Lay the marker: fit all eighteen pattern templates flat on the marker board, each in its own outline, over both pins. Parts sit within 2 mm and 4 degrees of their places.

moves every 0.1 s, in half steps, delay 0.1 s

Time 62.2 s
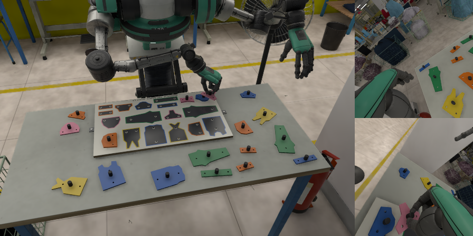C543 R529680485500600499600500509002t515534624i516558625m506544564r490541557l479540552e422638473 L605639474500600500473500596096t515512623i521394624m504394625r488393622l472396602e598637568

R388500441500432502500
R388500439500430502500
R388502441502430500500r500502499
R394504443502434500500
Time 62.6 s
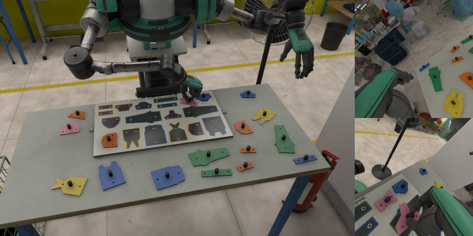C543 R506680474500600499584500554002t515534624i516558625m506545563r490542556l478541551e407636474 L606639474500600500473500596096t515512623i521394624m504394625r488393622l472396602e598637568

R418514456502450502500
R447526472502466502500
R475534487
R491532495500494502500
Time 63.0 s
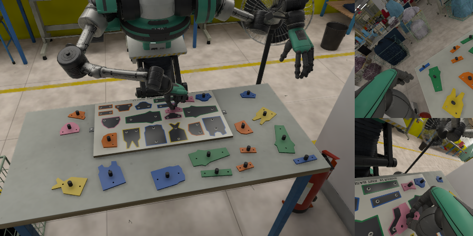C543 R494684467501600500567500574002t515534624i516558625m506545563r490543556l478541551e403637475 L606639474500600500473500596096t515512623i521394624m504394625r488393622l472396602e598637568

R498520500e502500500
hold
hold
hold
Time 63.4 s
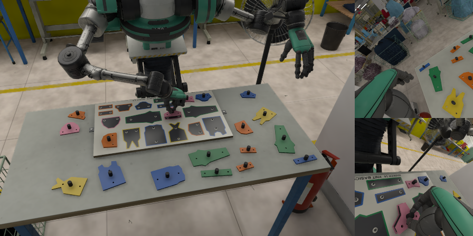C543 R494687467500600500567500575002t515534624i516558625m506545563r490543556l478541551e404637475 L606639474500600500473500596096t515512623i521394624m504394625r488393622l472396602e598637568

hold
R502500502500502500500
R502500502500504500500
R500504502
R500508502
R500512502
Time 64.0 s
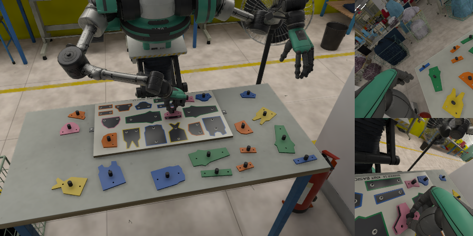C543 R494688467500600500568500573002t515534624i516558625m506545563r490543556l478541551e403637476 L606639474500600500473500596096t515512623i521394624m504394625r488393622l472396602e598637568

R500512500
R500512500
R500508500
R500504500
